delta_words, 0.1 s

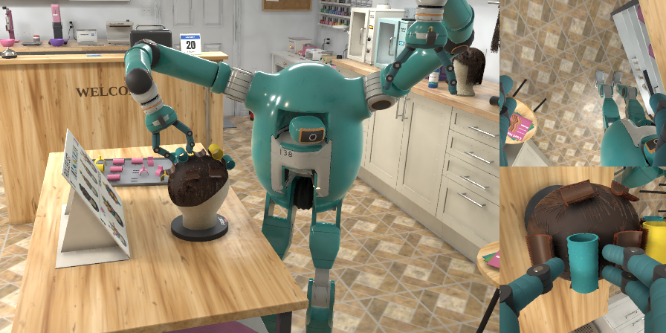R -193 470 1421, 43 89 13, 85 -45 26, 36, tips 0 -27 145, 12 27 147, -12 27 147. L 407 225 1217, 0 100 0, -97 0 23, 126, tips 0 75 145, 12 -74 147, -12 -74 147. Base. Camera 722, 1 34 94, 100 -2 0

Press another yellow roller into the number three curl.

R left 12 up 19 near 1 tipaway 0 open 27t500487501i500513500m500513500 L right 0 B500500500
